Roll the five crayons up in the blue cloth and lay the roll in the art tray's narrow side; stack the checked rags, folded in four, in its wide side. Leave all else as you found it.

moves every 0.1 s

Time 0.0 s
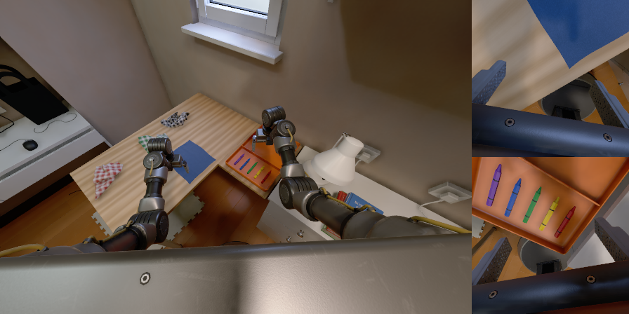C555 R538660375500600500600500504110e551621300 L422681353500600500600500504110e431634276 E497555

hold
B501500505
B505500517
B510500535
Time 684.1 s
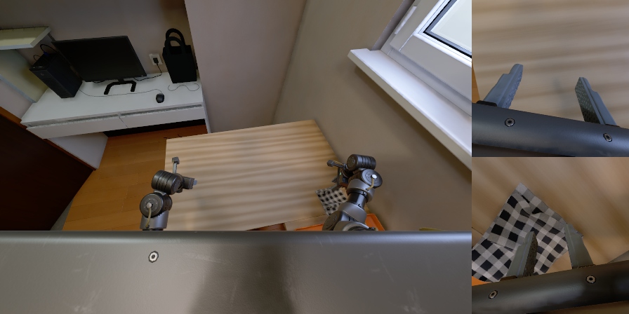C558 R628693328501600496539503592036e587635267 L442675328503591542598505482070e435642230 E500558

R501501500500519499500
R500501500500519499500
R501501500500519499500
R500501499500519499500
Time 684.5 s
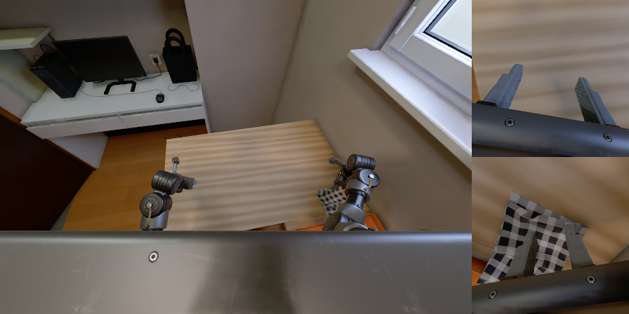C558 R629694328501600496565502576036e586636266 L442675328503591542598505482070e435642230 E500558

R501500500500520499500
R500500500500520499500
R501501500500520499500
R500501499500519500500
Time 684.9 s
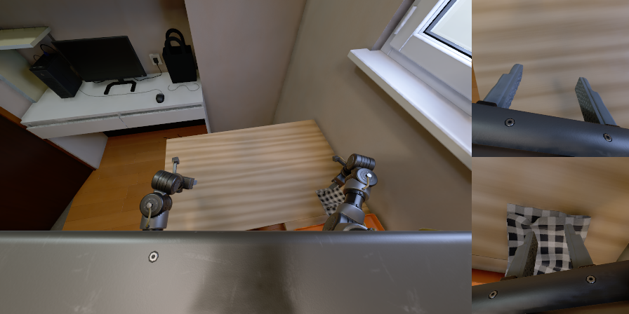C558 R629694328501600496584501555036e586636266 L442675328503591542598505482070e435642230 E500558

R501501499500519500500
R500501500500519499500
R500501500500519499500
R500501500500518499500
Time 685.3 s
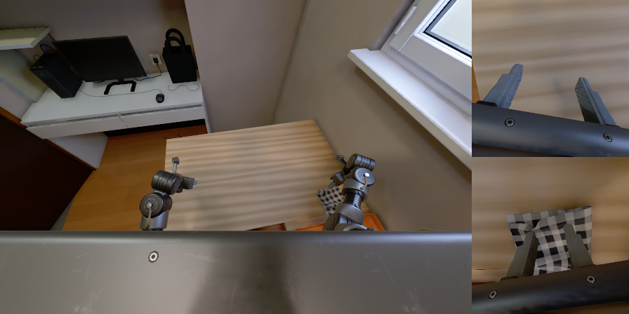C558 R629694328500600496595501531036e586636266 L442675328503591542598505482070e435642230 E500558

R500501500500517499500
R501501500500517499500
R501501499500518500500
R501502499500518500500
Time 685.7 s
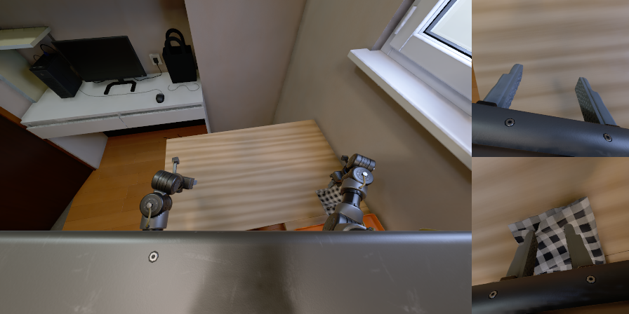C558 R629695328500600496600500509036e586636266 L442675328503591542598505482070e435642230 E500558

R500502500500518499500
R500503500500518499500
R500503500500519499500
R500503500501520499500
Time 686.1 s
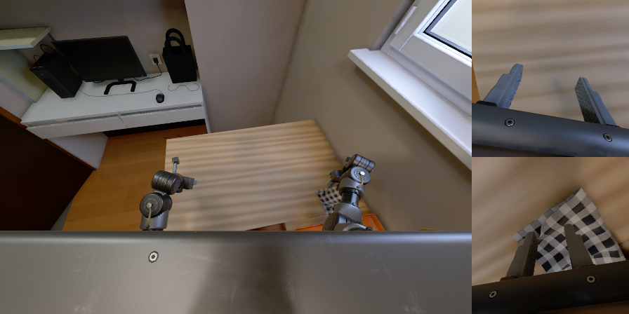C558 R629696328500600495599499483036e586636266 L442675328503591542598505482070e435642230 E500558

R501503500501520499500
R501504499500519499500
R500504500500519499500
R500504500500520499500
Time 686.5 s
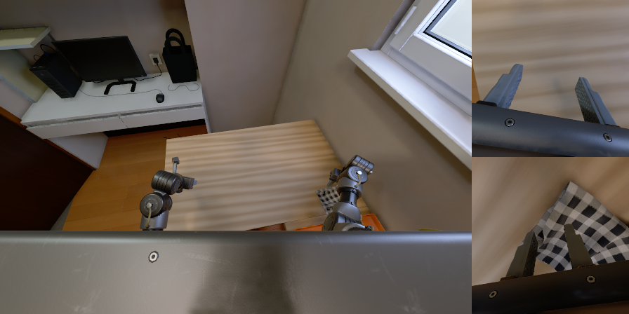C558 R630698328500600496588498453036e586636267 L442675328503591542598505482070e435642230 E500558

R500504500500520499500
R501504500500519499500
R501504500500519499500
R500504500500519500500
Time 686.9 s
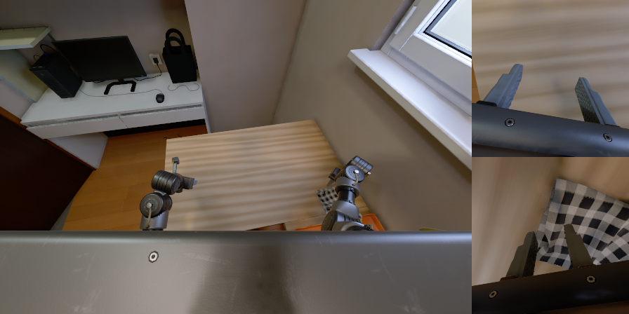C558 R630700328501600496572497431036e585636268 L442675328503591542598505482070e435642230 E500558

R500503500500518500500
R500503500500517499500
R500504499500517499500e497498506
R500504499500517499500
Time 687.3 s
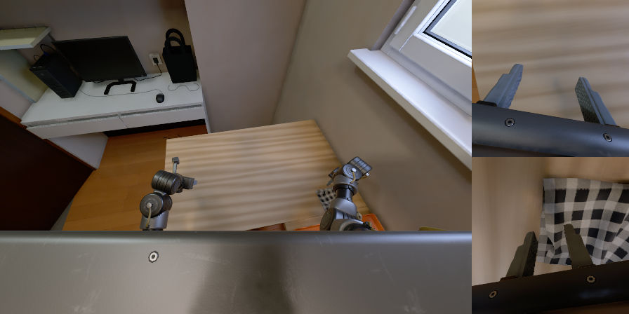C558 R630701328500600496553497415036e585635270 L442676328503591542598505482070e435642230 E500558

R500503500500516499500
R500502500500515499500
R500502500500514499500
R500502500500513500500
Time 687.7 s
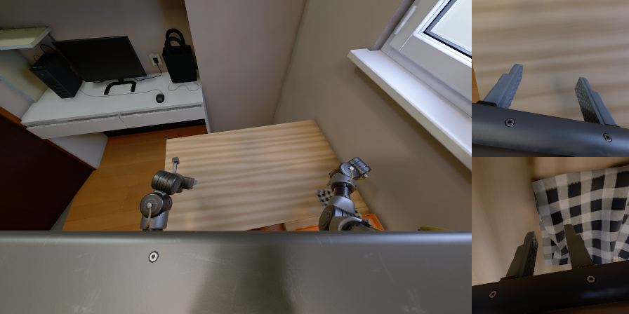C558 R630702328501600496536496407036e584634272 L442676328503591542598505482070e434642230 E500558

R500502500500512500500
R500501500500511499500
R500501500500510499500
hold
